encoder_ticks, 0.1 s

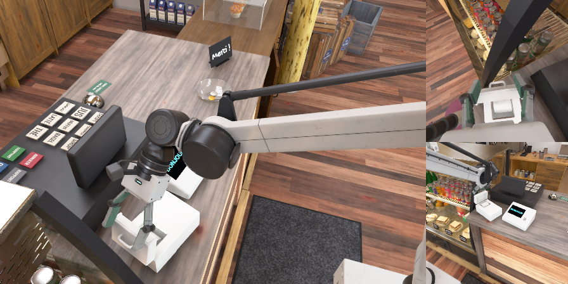R joints 12 19 121 39 85 -84, 670 21 153, 22 60 -77, 94 -34 0, 76. Torso joints 348. Camera 415 350 820, 16 -69 -70, -96 -27 5
2188,2263,3424,2496,3015,1092,76,348

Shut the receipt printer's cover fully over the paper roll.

2202,2258,3417,2446,3029,1086,75,348
